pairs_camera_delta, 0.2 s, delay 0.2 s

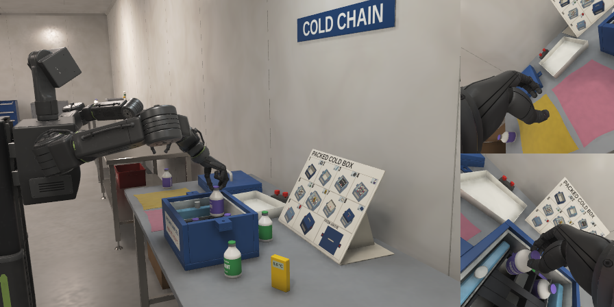R -48 112 1476, 4 98 18, 94 -10 34, 14, tips 12 25 105, 19 51 105, 4 52 105, -8 36 47, -18 35 42. L -287 -11 1780, 4 98 18, -94 10 -33, 34, tips 12 -16 104, 20 -62 105, 5 -63 105, -8 -34 55, -18 -33 50. Base. Camera 563, -4 -98 -18

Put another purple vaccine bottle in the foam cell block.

R: position x=+1 y=+3 z=-1 rotation rx=+0.1 ry=+0.0 rz=+0.0 grip=-14 thumb thumb_x=+1 thumb_y=+19 thumb_z=-6 index index_x=-1 index_y=-8 index_z=-3 middle middle_x=+0 middle_y=-12 middle_z=-5 ring ring_x=+0 ring_y=-1 ring_z=+0 little little_x=+0 little_y=+0 little_z=+0 | L: position x=+0 y=+0 z=+0 grip=+1 thumb thumb_x=+0 thumb_y=+0 thumb_z=+0 index index_x=+0 index_y=+0 index_z=+0 middle middle_x=+0 middle_y=+0 middle_z=+0 ring ring_x=+0 ring_y=+0 ring_z=+0 little little_x=+0 little_y=+0 little_z=+0 | base forward=+0 left=+0 turn_left=+0.0
